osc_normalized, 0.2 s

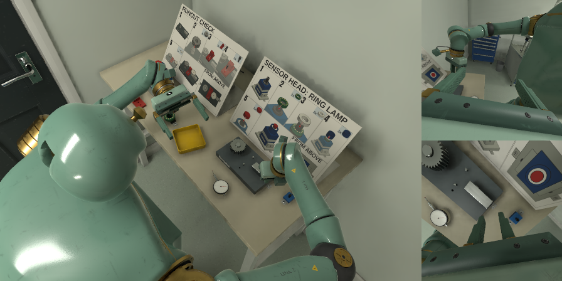R 520 -115 937, 14 15 -98, 76 -65 1, 30. L 373 125 1138, -19 -96 -22, -98 20 -4, 110. Base. Camera 33 -311 1827, 41 41 -81, 71 -70 0

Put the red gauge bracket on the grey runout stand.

[0.091, -0.241, -0.077, -0.116, 0.099, 0.027, 0.46, 0.000, 0.000, 0.000, 0.000, 0.000, 0.000, -1.00, 0.000, 0.000, 0.000]
